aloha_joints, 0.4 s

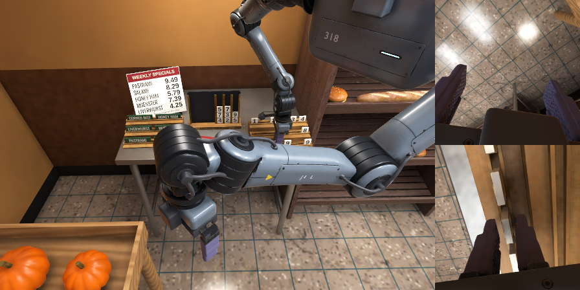R joints -34 56 -73 103 26 -39 -79, -101 -290 44, 0 0 -100, -61 -79 0, 22. L joints 38 -16 -20 75 0 -115 25, 568 -3 392, 0 0 -100, 0 -100 0, 94. Torso joints 669. Base. Camera 696 232 857, -47 -57 -68, -76 65 -2
[0.658, -0.280, -0.346, 1.304, 0.003, -2.010, 0.438, 1.00, -0.599, 0.980, -1.281, 1.792, 0.460, -0.679, -1.385, 0.23, 0.669, 0.000, 0.000, 0.000]

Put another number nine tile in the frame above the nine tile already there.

[0.658, -0.280, -0.346, 1.304, 0.003, -2.010, 0.438, 1.00, -0.599, 0.979, -1.281, 1.791, 0.459, -0.679, -1.385, 0.00, 0.669, 0.000, 0.000, 0.000]
